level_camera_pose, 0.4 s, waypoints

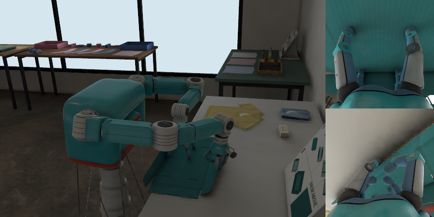R 206 755 1245, -10 99 2, -96 -10 28, 10, tips 0 -4 125, 19 0 91, 0 20 91, -19 0 91. L 58 769 1423, 0 100 -1, 47 0 -88, 126, tips 0 73 123, 74 0 122, 0 -74 122, -73 0 123. Base. Camera 781, -1 35 94, 100 4 0
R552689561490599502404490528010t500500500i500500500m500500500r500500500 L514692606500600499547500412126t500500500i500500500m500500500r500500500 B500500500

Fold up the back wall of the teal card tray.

R548684563490600502404490528000t500511494r500500501 L514696606497600501548502412118t500498500i492500503m500507503r501500500
